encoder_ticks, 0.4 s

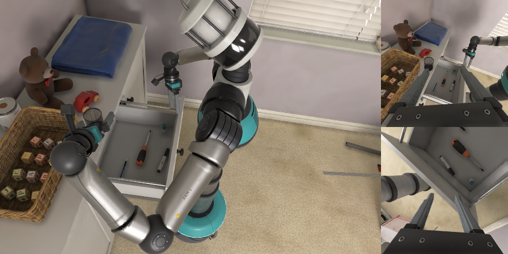R joints 2 59 -24 126 -106 91 3, 215 -192 281, -22 29 -93, 60 -71 -36, 54. L joints 27 59 4 113 -65 87 -17, 366 185 585, 22 -82 -52, -86 -41 29, 80. Torso joints 364. Camera 58 597 1199, 5 -61 -79, -97 -22 10
2071,2719,1776,3485,842,3082,2083,54,2356,2721,2097,3333,1312,3034,1856,80,364

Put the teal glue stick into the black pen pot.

2177,2641,1649,3388,665,3107,1951,51,2356,2720,2097,3333,1312,3035,1855,80,364
